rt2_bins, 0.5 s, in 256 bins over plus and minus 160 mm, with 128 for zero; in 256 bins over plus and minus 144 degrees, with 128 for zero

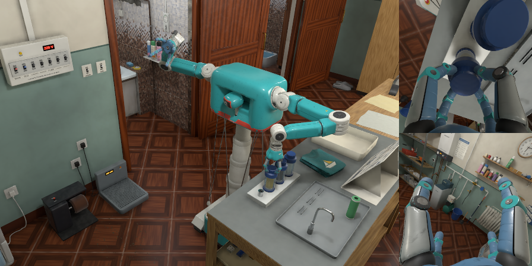R 413 -291 1446, 90 44 -7, 39 -86 -33, 126, tips 0 -73 123, 72 0 123, 0 72 123, -72 0 123. L 289 407 983, -1 -1 -100, -96 28 0, 43, tips 0 28 123, 28 0 123, 0 -29 124, -29 0 123. Base. Camera 1505 1071 1996, -61 -60 -52, -71 71 2

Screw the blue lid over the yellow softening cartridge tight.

0 128 128 128 128 128 128 0 128 128 128 128 128 128 128 128 128 128 128 128 142 173 148 128 128 139 162 128 132 129 132 128 129 128 124 129 124 128 129 128 128 128
